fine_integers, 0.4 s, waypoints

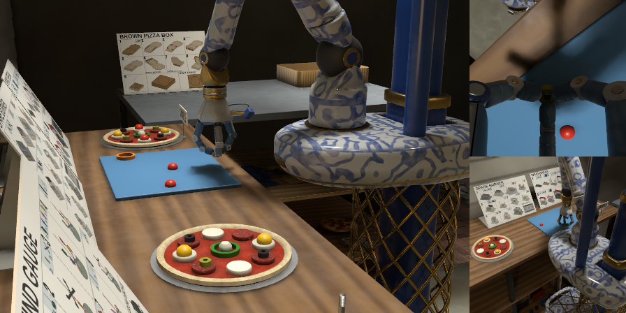R 336 -128 47, 0 0 -100, 92 39 0, 14, tips 0 -16 132, 13 7 132, -13 7 132. Base. Camera 743 1281 459, -30 -91 -27, -95 31 -1
33599,-12800,4664,-17418,-26142,15,1385,0,-1580,13204,1280,709,13230,-1255,695,13202,0,0,0

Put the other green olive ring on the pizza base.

35887,351,8206,-13351,-28385,62,30,0,-1160,12881,587,390,12820,-650,391,12799,-4,1,0
